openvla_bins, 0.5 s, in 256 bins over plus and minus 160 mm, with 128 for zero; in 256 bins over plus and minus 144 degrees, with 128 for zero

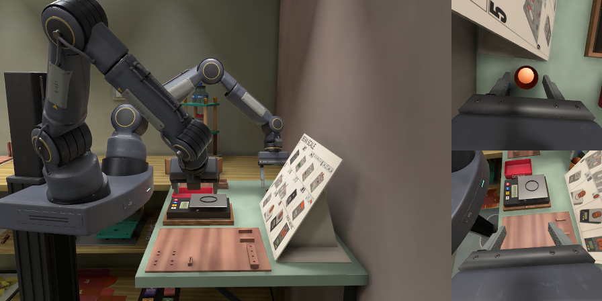R -79 101 957, -3 56 83, 100 0 3, 90. L 179 126 1354, 0 99 -15, -100 0 -3, 69. Base. Camera 443, 1 -98 -19

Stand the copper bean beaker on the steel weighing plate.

128 128 128 128 128 128 210 128 143 131 128 128 128 160 128 128 128
